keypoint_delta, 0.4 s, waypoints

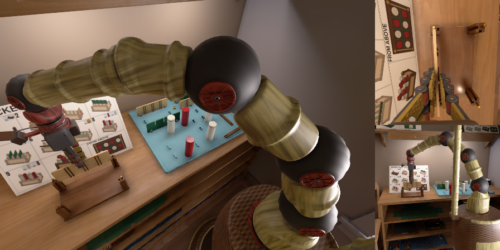R -327 531 320, 0 100 -1, 54 -1 -84, 7. Base. Camera 1458, 5 72 69, 100 -7 0

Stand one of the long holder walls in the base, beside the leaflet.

R500536500503501494496501506
